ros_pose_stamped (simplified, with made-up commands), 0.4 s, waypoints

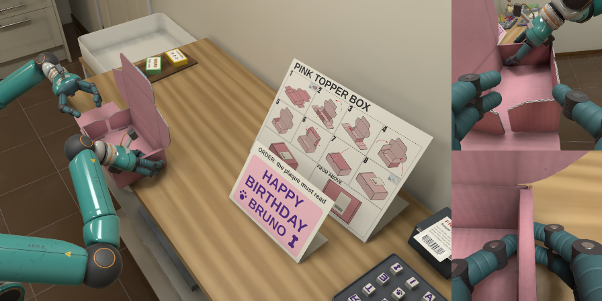R 605 -113 30, 78 -7 -62, 1 -99 13, 5, tips 0 -15 144, 12 7 148, -12 7 144. L 518 144 105, 13 -98 -17, -98 -9 -19, 49, tips 0 34 146, 12 -33 146, -12 -32 147. Base. Camera 282 -934 912, 41 60 -69, 83 -56 0
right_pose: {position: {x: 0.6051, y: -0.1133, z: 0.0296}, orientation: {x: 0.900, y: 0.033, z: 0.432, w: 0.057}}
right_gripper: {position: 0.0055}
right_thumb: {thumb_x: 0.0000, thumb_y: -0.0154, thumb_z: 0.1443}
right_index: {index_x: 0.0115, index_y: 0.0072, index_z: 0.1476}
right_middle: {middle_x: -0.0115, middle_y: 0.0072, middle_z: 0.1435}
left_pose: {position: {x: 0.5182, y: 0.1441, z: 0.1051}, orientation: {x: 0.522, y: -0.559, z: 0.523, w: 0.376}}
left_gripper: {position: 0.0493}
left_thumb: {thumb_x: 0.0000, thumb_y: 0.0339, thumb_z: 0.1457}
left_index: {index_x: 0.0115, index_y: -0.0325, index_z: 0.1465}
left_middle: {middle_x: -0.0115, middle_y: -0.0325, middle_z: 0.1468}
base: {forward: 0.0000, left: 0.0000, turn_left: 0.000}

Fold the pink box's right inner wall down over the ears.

right_pose: {position: {x: 0.5940, y: -0.1132, z: 0.0240}, orientation: {x: 0.894, y: 0.039, z: 0.442, w: 0.055}}
right_gripper: {position: 0.0006}
right_thumb: {thumb_x: 0.0000, thumb_y: -0.0048, thumb_z: 0.1395}
right_index: {index_x: 0.0115, index_y: -0.0071, index_z: 0.1414}
right_middle: {middle_x: -0.0115, middle_y: 0.0065, middle_z: 0.1429}
left_pose: {position: {x: 0.4860, y: 0.1868, z: 0.0981}, orientation: {x: 0.555, y: -0.579, z: 0.557, w: 0.215}}
left_gripper: {position: 0.0499}
left_thumb: {thumb_x: 0.0000, thumb_y: 0.0341, thumb_z: 0.1456}
left_index: {index_x: 0.0115, index_y: -0.0329, index_z: 0.1465}
left_middle: {middle_x: -0.0115, middle_y: -0.0322, middle_z: 0.1467}
base: {forward: 0.0000, left: 0.0001, turn_left: 0.000}
